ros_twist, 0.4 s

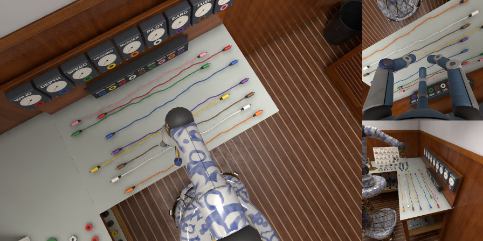R 447 23 1072, -2 11 -99, 82 56 5, 27, tips 0 -25 147, 17 10 147, -18 10 147. Base. Camera 342 50 2018, 16 -9 -98, -50 -87 0

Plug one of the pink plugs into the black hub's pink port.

twist: {linear: {x: 0.138, y: 0.152, z: -0.095}, angular: {x: 0.13, y: -0.01, z: -0.36}}
gripper: {position: 0.014}
thumb: {thumb_x: 0.000, thumb_y: 0.007, thumb_z: -0.004}
index: {index_x: -0.015, index_y: -0.008, index_z: -0.007}
middle: {middle_x: 0.011, middle_y: -0.008, middle_z: -0.006}
cmd_vel: {linear: {x: 0.000, y: 0.000}, angular: {z: 0.000}}
